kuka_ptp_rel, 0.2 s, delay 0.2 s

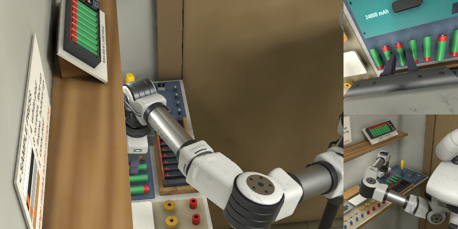R joints -24 107 87 101 78 87 -65, 705 -239 26, 10 -2 -99, -20 -98 0, 27. Torso joints 477. Camera 899 635 1021, -23 -69 -68, -95 32 0

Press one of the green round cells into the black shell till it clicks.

PTP_REL {A1 0.02, A2 -0.03, A3 0.05, A4 -0.01, A5 0.03, A6 -0.04, A7 0.00}
